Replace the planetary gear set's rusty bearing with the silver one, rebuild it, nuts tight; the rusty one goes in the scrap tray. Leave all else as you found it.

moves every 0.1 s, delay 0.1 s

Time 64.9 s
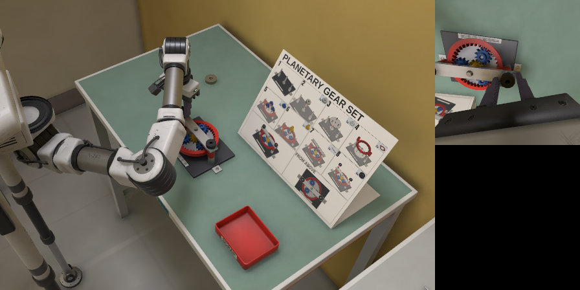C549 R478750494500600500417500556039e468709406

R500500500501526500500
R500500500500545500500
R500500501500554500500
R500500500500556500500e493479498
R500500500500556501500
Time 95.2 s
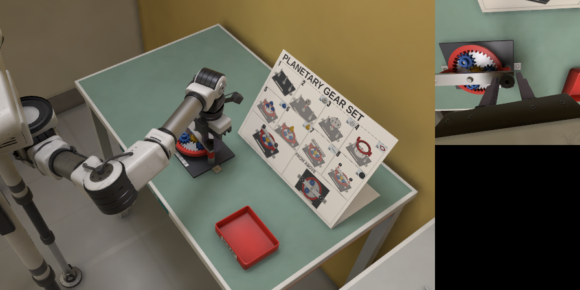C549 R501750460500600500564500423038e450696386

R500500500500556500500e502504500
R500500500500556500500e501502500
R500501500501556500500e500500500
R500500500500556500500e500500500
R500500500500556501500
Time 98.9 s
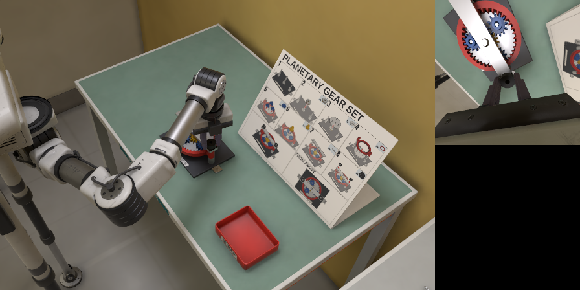C549 R500750460500600500591500542029e453707385

R501500499500443500500
R501500499500444500500e499498499
R501500499500444500500e498493500
R501500499500444500500
R501500499500443500500e499498500
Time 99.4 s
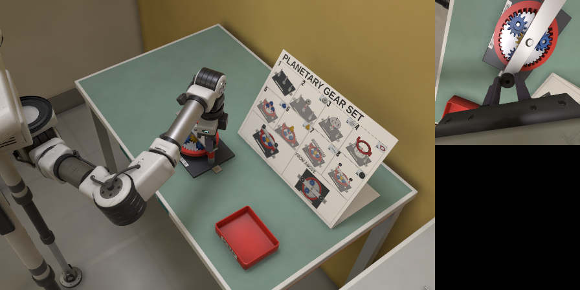C549 R500750460500600500514500599029e453706385

R501500499500446500510
R501500499500460500509e499500499
R501500499500477500500
R501500499500492500500
R500500501500505500500
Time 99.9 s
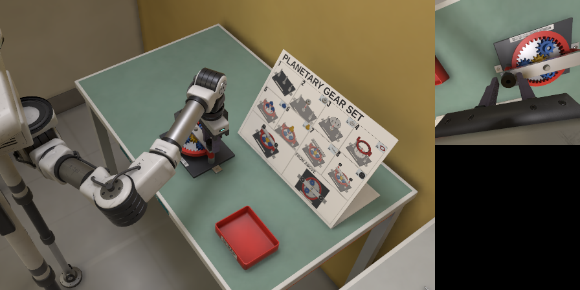C549 R501750460500600500447500585038e453706385

R499500501500526500500
R499500500500545500500
R500500500501554500500
R500500500500556500500
R500500500500556500500
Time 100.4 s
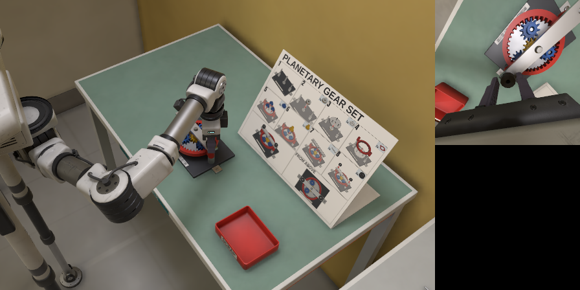C549 R501750460500600500507500600038e452703385

R500499500500556500500
R500500500501556500500
R500500500501556500500e498495500
R500500500500556500500
R500500501500556500500e501501500
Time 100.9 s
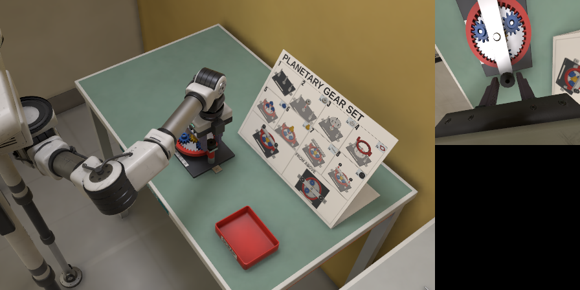C549 R501750460500600500588500548038e449696386

R500500500500556500500e501503500
R500500500500556500500e500502499
R500500499500556500500e501502500
R500500500500556500500
R500500500500556500500e500500500
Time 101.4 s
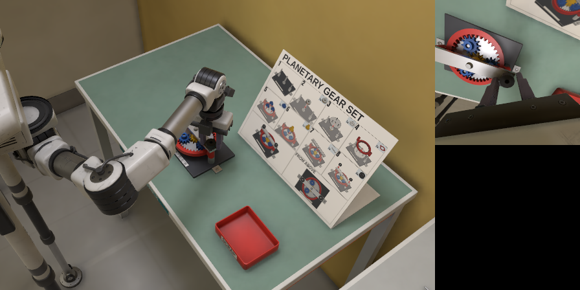C549 R501750460500600500583500444038e450696386

R500500500500557500500e500501500
R500500501501556500500
R500500500500556500500e500500500
R500499500500556500500e501501500
R500500500500556500500e502505499
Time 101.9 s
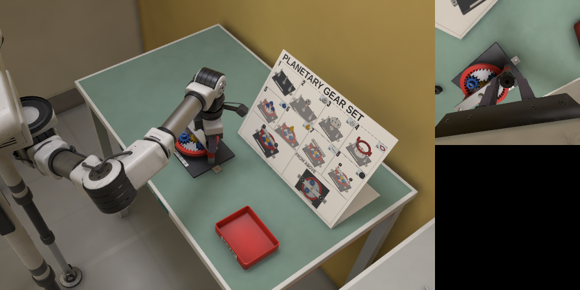C549 R501750460500600500508500400038e449695386

R500500499500556500500e500500500
R500501500500556500500e500500500
R500500500500556500500e501502500
R500500500500556501500
R500500500500556501500e500499500
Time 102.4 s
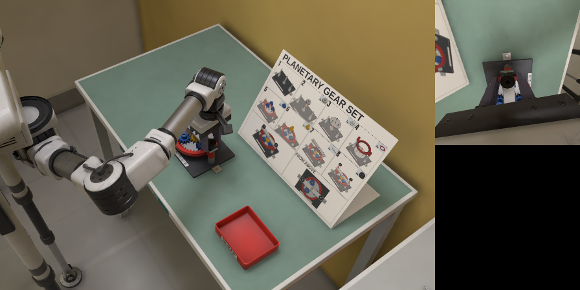C549 R501750460500600500415500447038e450696386

R500500500500554500462e501502500
R500500501500540500500
R500500500500524500500
R500500500500510500500
hold
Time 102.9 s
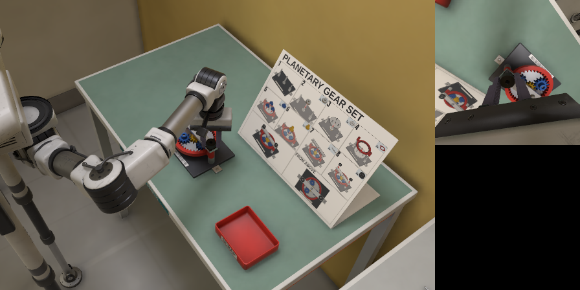C549 R500750460500600500400500504029e450695386

hold
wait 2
R500500500500478500500
R500500500500456500500
R500500500500444500500
R500500500500443500500
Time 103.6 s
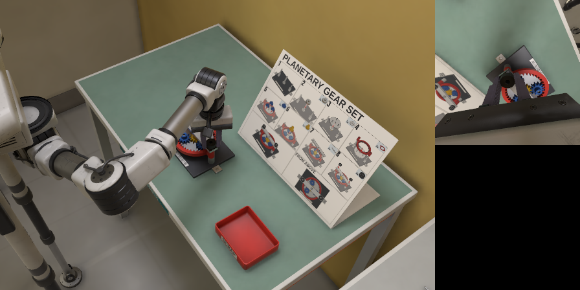C549 R501750460500600500403500476029e450697386

R500500500500443500500e506520498
R500500500501443500500
R500500500501443500500
R500500499500443500500e501504499
R500500499500444500500e498496499
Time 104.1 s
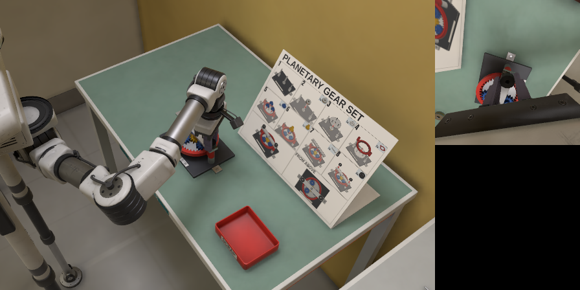C549 R501750460500600500469500405029e453706386

R500500499501444500500
R500500499500443500500e499500499
R500500499500443500500e499499499
R500500499500443500500
R500500499500443500500e499500499
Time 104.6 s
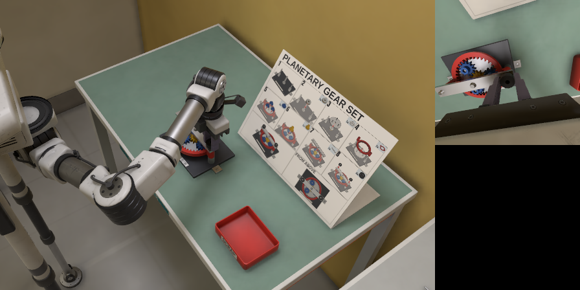C549 R501750461500600500564500423029e453706386

R500500499500443500500e498496499
R500500499500444500500
R500499499500444500500e501505499
R501499499500443500500e499497500
R501499499500443500500
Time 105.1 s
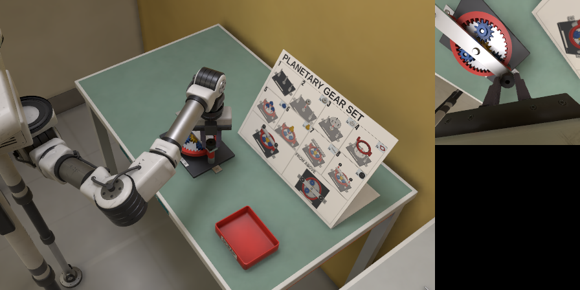C549 R500750461500600500599500513029e453707385

R501499499500443500500e500503499
R501499499500443500500e498495500
R501499499500444500500
R501499499500444500500e500502499
R501499499500443500500e499496500
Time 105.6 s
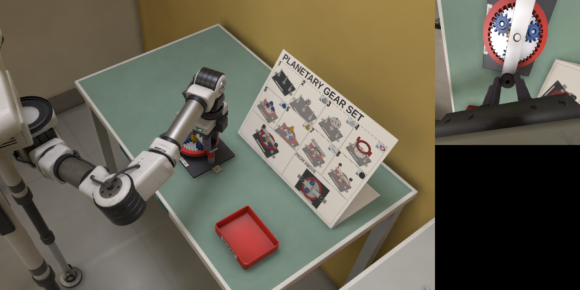C549 R500750461500600500542500591029e453706385

R501499499500443500500
R501499499500446500510
R501499499500460499509
R501499499500477499500
R501499499500492500500
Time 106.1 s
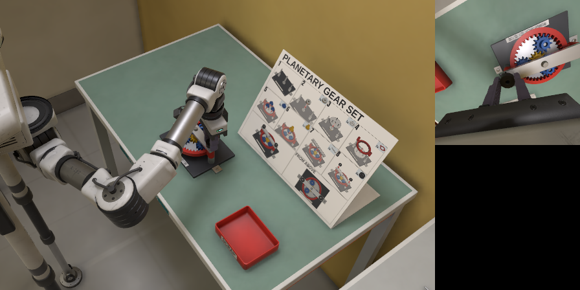C549 R500750460500600500450500586029e454709385

R500500500500505500500
R500501501500526500500
R500500501500545500500e495484500
R500500500500554500500
R500500499500556500500
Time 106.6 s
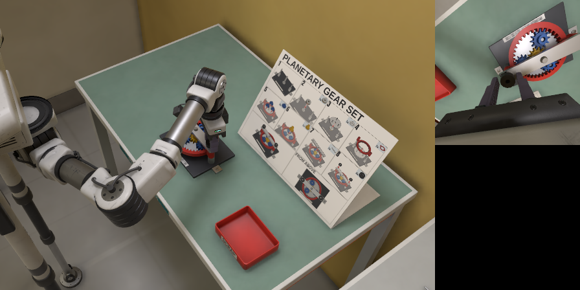C549 R501750460500600500477500597038e453706385

R500500500500556500500
R500500501501556500500
R500500501501556500500
R500500500500556500500
R500500500500556500500e499496501
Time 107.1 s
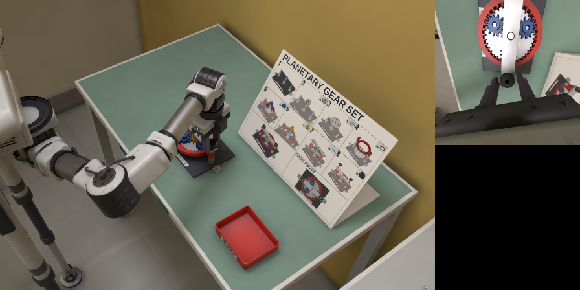C549 R501750460500600500569500572038e450698386

R500500499500556500500
R500500500501556500500e499498500
R500499500500556500500e500501499
R499500500500556500500
R500501500500556500500e501504499
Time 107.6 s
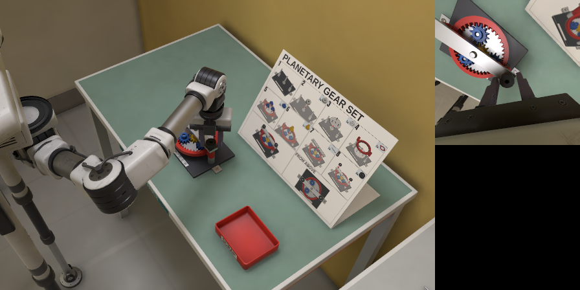C549 R501749460500600500596500472038e449695386

R500500500500556500500e500502499
R500500500501556500500e500499501
R500500499500556500500e500500500
R500500500500556500500
R500500501500556500500e502504500
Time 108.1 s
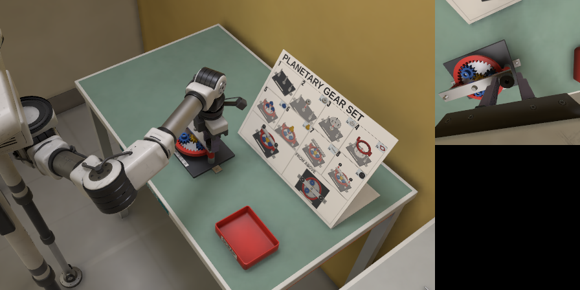C549 R501749460500600500538500407038e449696386

R500499500500556500500
R500500500500556500500e499498500
R500500499500556500500e501502500
R500500501501556500500
R500500500500556500500e501502500
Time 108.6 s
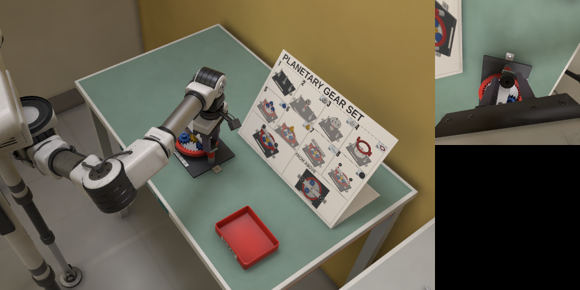C549 R501749460500600500435500424038e449695386

R500500500500556501500e501502500
R500500500500553501462
R500500500500540500500
R500500500500524500500
R500500500500511500500
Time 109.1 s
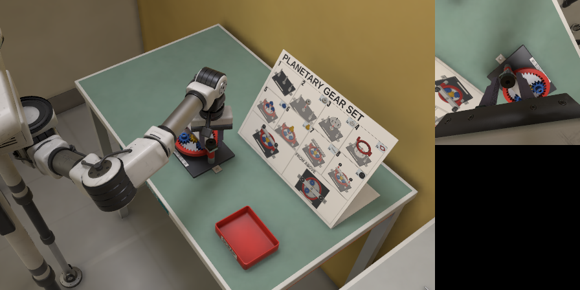C549 R501749460500600500400500499029e448693387

hold
hold
hold
hold
R500500500500477500500
R500500500500455500500
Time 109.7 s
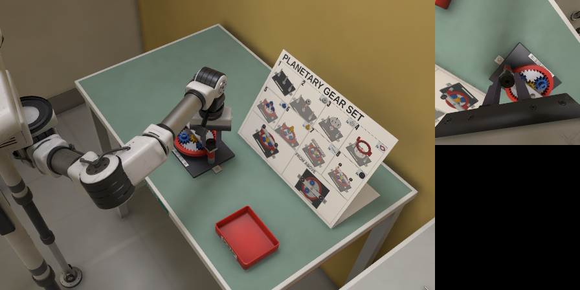C549 R501749460500600500400500505029e448692387

R500500500500444500500
R500500500500444500500
R500500500500443500500e507520498
R500500500500443500500
R500500499500443500500
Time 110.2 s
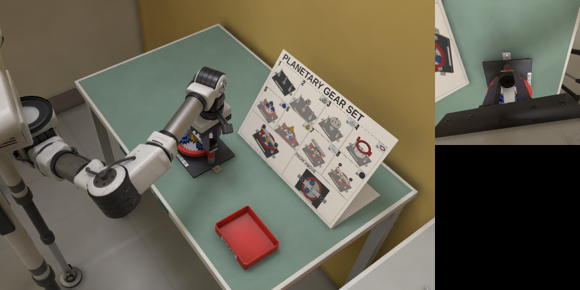C549 R501749460500600500443500418029e452702386

R500500499500444500500
R500500499500444500500e501506499
R500500500500444500500e499499499
R500500499500443500500
R500500499500443500500e499499499
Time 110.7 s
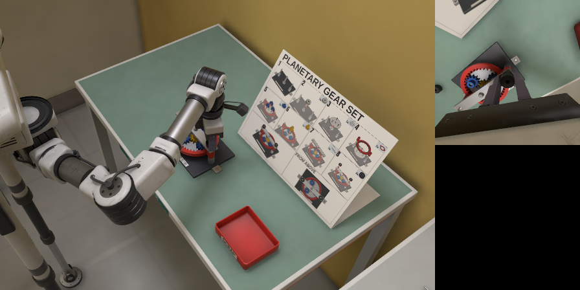C549 R501749460500600500538500408029e453706386

R500500499500443500500e498497499
R500500499500444500500
R500500499500444500500e501506499
R500500499500443500500e499497500
R500500499500443500500
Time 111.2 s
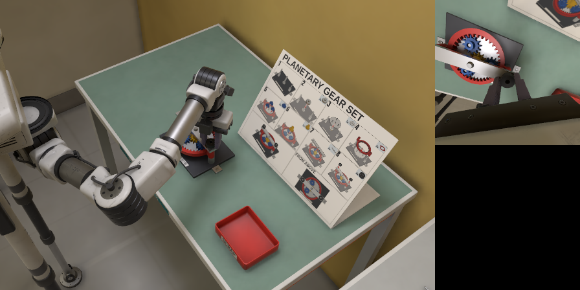C549 R500749461500600500596500473029e453707386

R501500499500444500500e500502499
R501500499500444500500e499497500
R501500499500443500500
R501500499500443500500e500503499
R501500499500444500500e498495500
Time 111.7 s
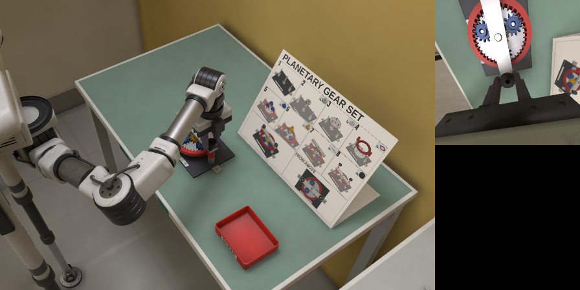C549 R500749461500600500574500567029e453706385

R501500499500444500500
R501500499500443500500e501502500
R501500499500443500500e499496500
R501500499500446499510
R501500499500460499509
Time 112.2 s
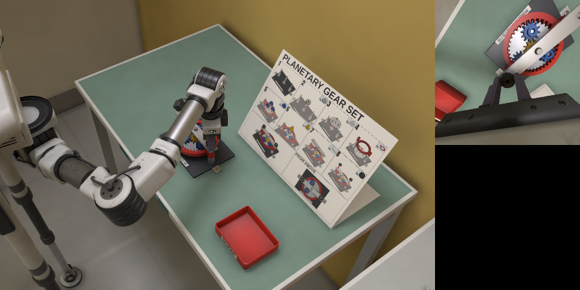C549 R500749460500600500483500599029e453706385

R501500499500477500500
R500500500500493500500
R500500501500505500500
R500500500500526500500
R500500500500544500500
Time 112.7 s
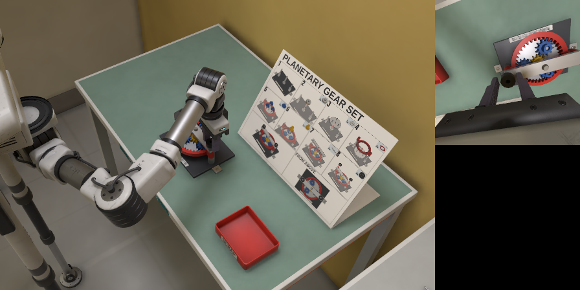C549 R501749460500600500450500586038e453707385

R500500500500554500500
R500500501500556500500e494480502
R500500500500557500500
R499499500500556500500
R500500500500556500500
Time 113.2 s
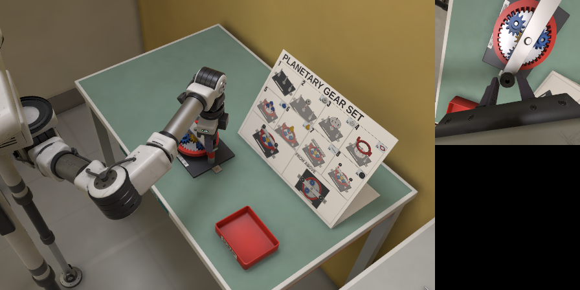C549 R501749460500600500536500593038e451699386

R500500500500556500500e499496501
R500500500501556500500
R500500500501556500500e501503499
R500500499500556500500e501503499
R500500500500556500500e501502500
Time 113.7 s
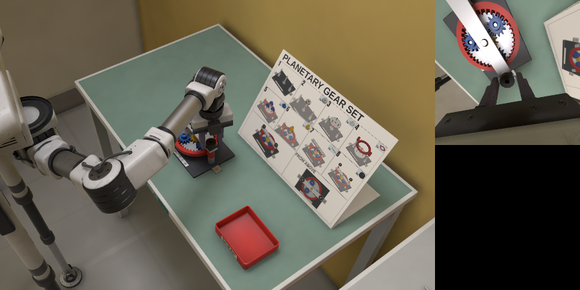C549 R501749460500600500598500520038e449695386

R500500500500556500500e501503500
R500500500500557500500
R500500500500557500500e500499500
R500500500500556500500e500500500
R500500500501556500500e500500500
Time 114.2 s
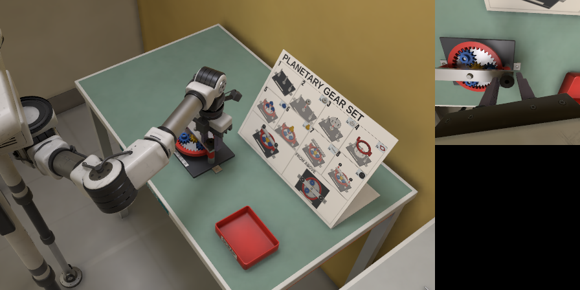C549 R501749460500600499570499428038e450695386

R500500500500556500500e501503500
R500500500500556500500
R500501500500556500500e500500500
R500500500500556500500e500500500
R500500500500556500500e500500500
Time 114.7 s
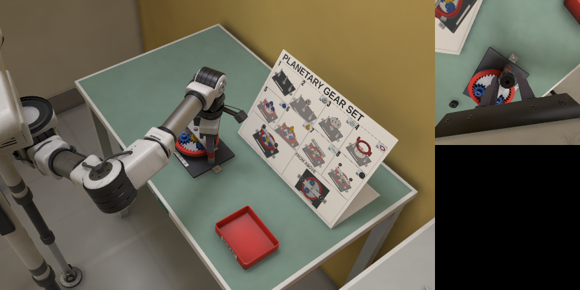C549 R501749460500600500478500402038e449695386

R500500500500556500500e501502500
R500499500500556500500
R500500500501556500500e500500500
R500500500500554500462e501502500
R500500500500540501500
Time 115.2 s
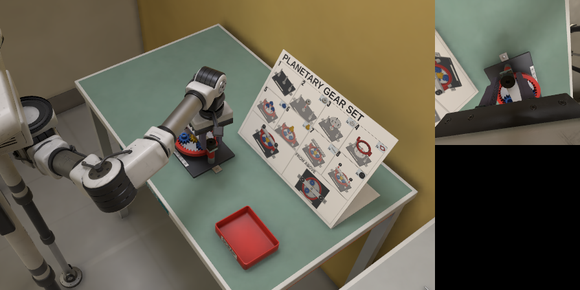C549 R501749460500600500406500466038e449695386

R500500500500524501500
R500500500500511500500
hold
hold
hold
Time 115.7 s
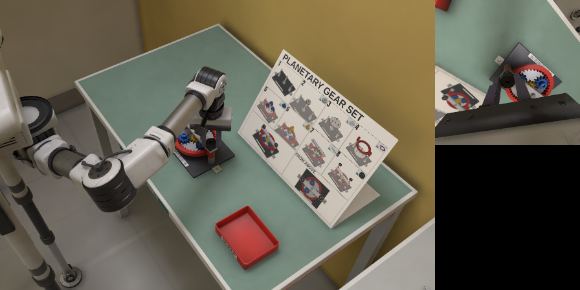C549 R500749460500600500400500506029e449694387

hold
R500500500500478500500
R500500500500456500500
R500500500500445500500
R500500500501445500500
R500500500501445500500
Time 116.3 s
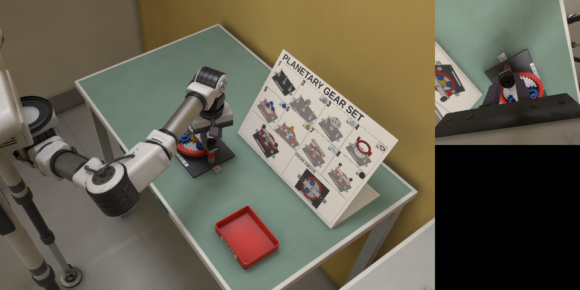C549 R501749460500600500409499459029e451698386

R500500500500445499500e506518499
R500499500500445499500
R500499500500445500500e502508499
R500499500500445500500e499499499
R500499499500445500500
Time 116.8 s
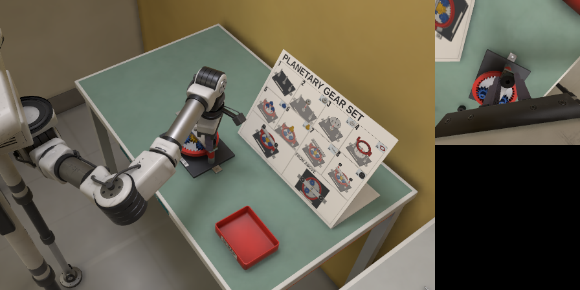C549 R501749460500600500483499401029e453706386

R500499499500445500500e500505498
R500499499500445500500e498497499
R500499499500445500500
R500499499500445500500e500500500
R500499499500445500500e498496499
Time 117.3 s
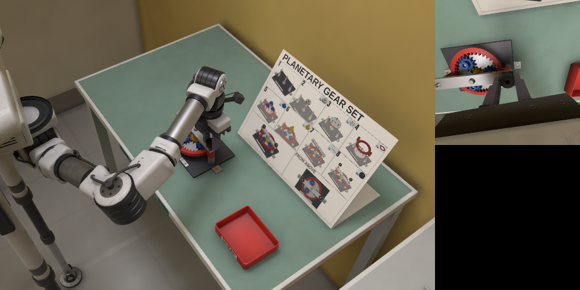C549 R501749461500600500573500431029e453706386

R500499499500445500500
R500499499500445500500e500502499
R500499499500445500500e497494499
R501499499500445500500
R501499499500445500500
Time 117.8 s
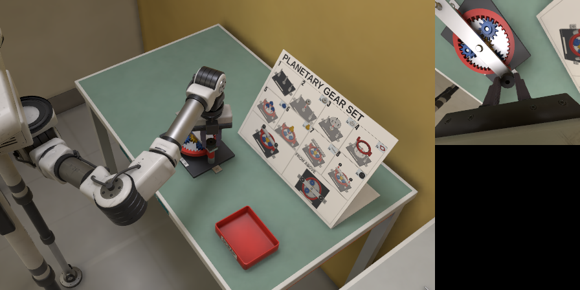C549 R500749461500600500595500531029e453705386

R501499499500445500500e499499499
R501499499500445500500e498494500
R501499499500445500500
R501499499500446500500e499497500
R501499499500450500500
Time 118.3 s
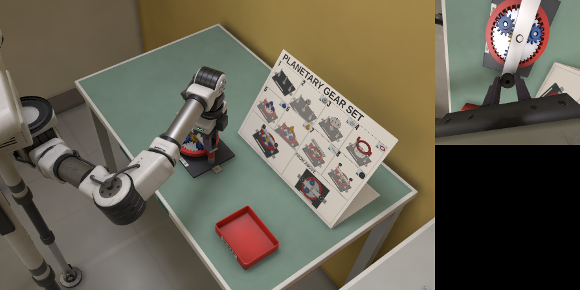C549 R500749461500600500536500593029e453706385

R501498499500455499500e500500500
R501499500500458499500
R501499499500461500500
R500499500500475500500
R500499500500490500500
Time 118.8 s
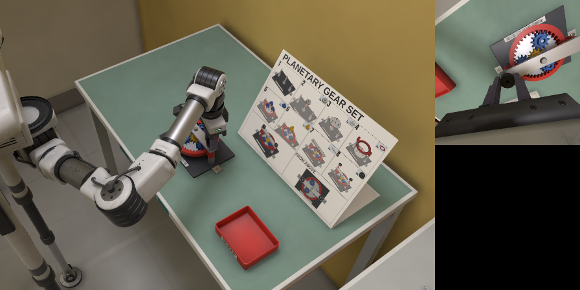C549 R501748460500600500458500591029e454708385

hold
hold
R501492500500503500500
R503485499500508500500
R509487497500520500500
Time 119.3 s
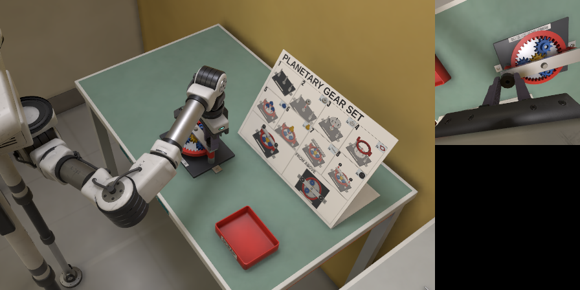C549 R501747460500600500451500587029e454708386

R514498495500533500500
R519509494500545500500
R522517493500552500500
R523522492500555500500
R523525491500555500500
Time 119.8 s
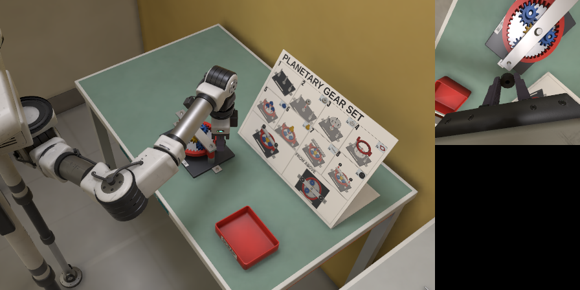C549 R509749457500600500521500598029e454704388

R523527492500555500500
R523528492500554500500
R520531493500548499500
R516531494500539499500
R510525496500523499500
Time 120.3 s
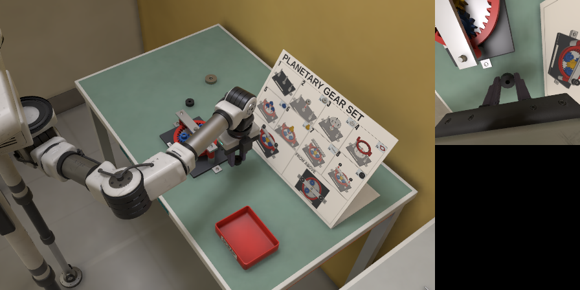C549 R520762453500600500587500549029e456706389

R504517498500509500513
R500509500
hold
hold
hold
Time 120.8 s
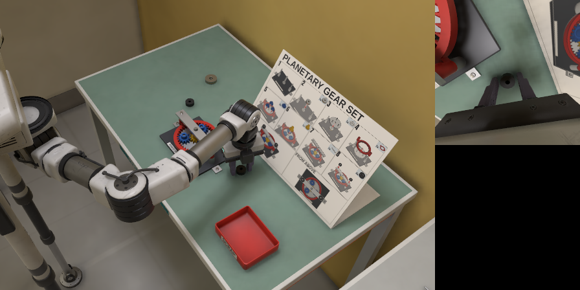C549 R522770452500600500595500530042e457709390

hold
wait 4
R500491499
R499480500
R497469502
R492463505500498500500
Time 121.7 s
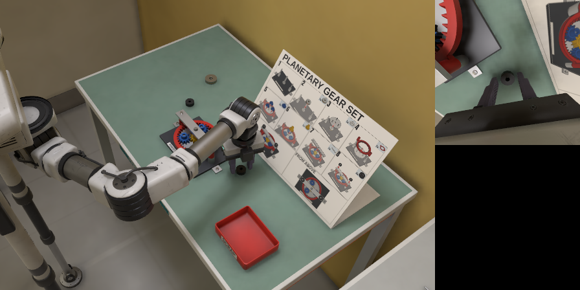C549 R522766452500600500595500530042e457707390

R484461511500496500500
R475464518500494500500
R467472525500491500500
R462479528500490500500
R459487530500489501500
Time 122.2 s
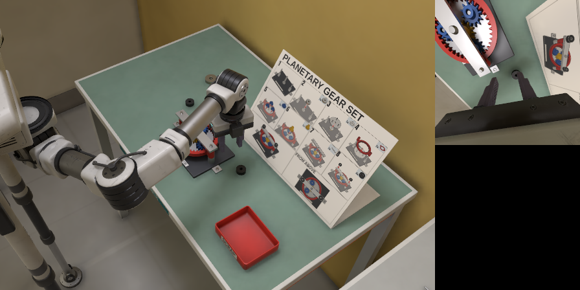C549 R512748459501600500592499538042e454698391

R459491530500489501500
R461498529500490501500
R465504525500491500500
R476511518500494500500
R487514510500496501500
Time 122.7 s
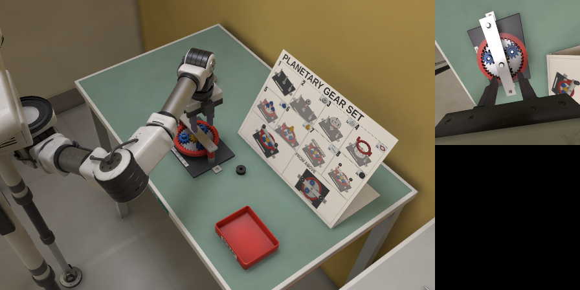C549 R493745474501600500584500554042e454694393

R495511504
hold
hold
hold
R500504500
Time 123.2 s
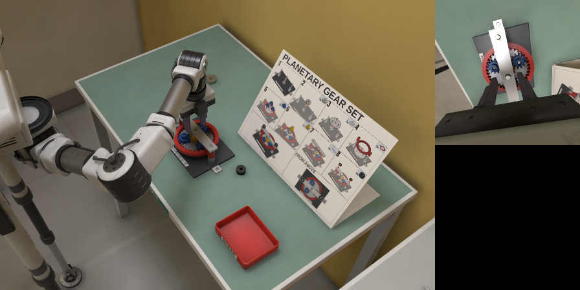C549 R489749477500600500582500557042e456696394

R500508501500501500500
R501510501
R501509500
R500506500
hold
